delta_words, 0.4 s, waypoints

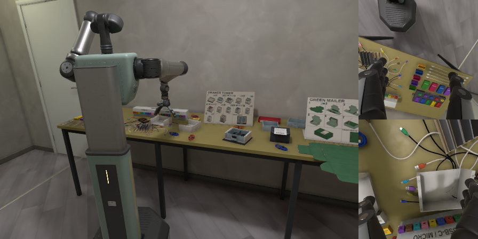R -143 566 1775, -3 100 -1, -85 -2 53, 126, tips 0 -96 131, 23 95 133, 0 95 134, -23 94 133. L -691 322 1638, -1 100 0, -99 -1 10, 126, tips 0 76 145, 23 -74 147, 0 -74 147, -23 -74 147. Base. Camera 659, -1 32 95, 100 4 0

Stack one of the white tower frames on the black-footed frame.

R left 63 up 1 away 50 tipnear 1 tipleft 1t500501500i500500500m500500500r500501500 L left 1 tipaway 0 B500500500
